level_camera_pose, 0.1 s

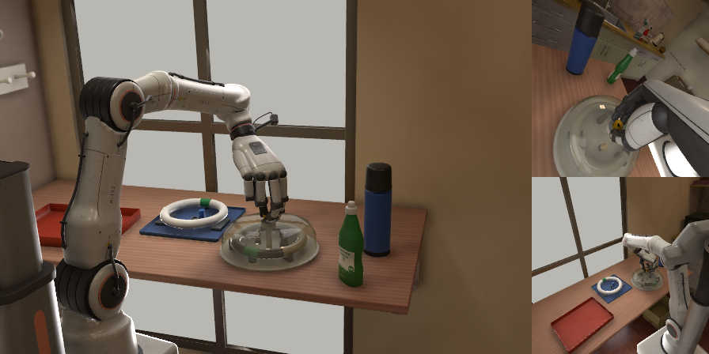R -11 562 1416, -1 100 -1, 50 -1 -86, 18, tips 21 43 177, 34 81 178, 9 83 178, -14 57 93, -30 55 85. Base. Camera 1433, -1 31 95, 100 3 0
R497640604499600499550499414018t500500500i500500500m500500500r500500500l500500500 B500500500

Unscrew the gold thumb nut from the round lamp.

R497640604500600498582499443001t502520494i498493497m499494497r500500496l501500496
